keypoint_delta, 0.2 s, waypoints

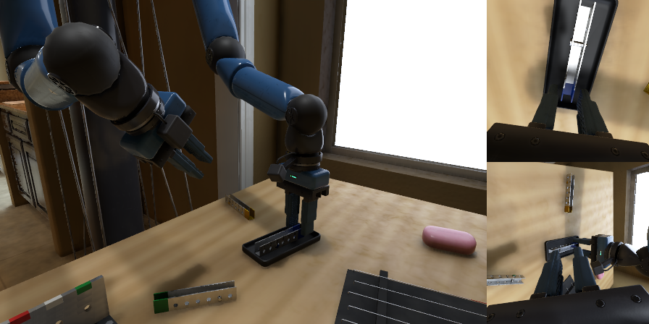R -75 145 474, 45 71 55, 45 -71 55, 20. L 114 301 560, -1 100 -1, -61 0 79, 30. Base. Camera 332, 0 29 96, 100 0 0

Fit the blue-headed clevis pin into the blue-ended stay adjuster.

R501499501498501500499501500 L501429500499500501499500501 B500500500
